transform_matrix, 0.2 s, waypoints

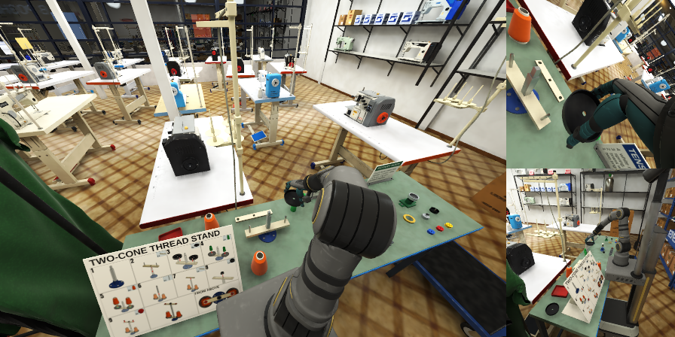R 395 -200 211, 0 0 -100, 97 22 0, 81, tips 12 -9 103, 18 86 105, 4 84 105. Base. Camera 18 128 763, 72 -27 -64, -36 -93 0
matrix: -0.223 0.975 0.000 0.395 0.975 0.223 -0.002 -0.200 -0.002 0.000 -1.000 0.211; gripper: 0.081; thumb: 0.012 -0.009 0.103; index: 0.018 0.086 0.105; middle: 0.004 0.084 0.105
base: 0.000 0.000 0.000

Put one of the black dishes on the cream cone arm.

matrix: -0.226 0.974 0.001 0.395 0.974 0.226 0.004 -0.181 0.003 0.002 -1.000 0.227; gripper: 0.067; thumb: 0.012 0.003 0.107; index: 0.018 0.079 0.107; middle: 0.004 0.078 0.106
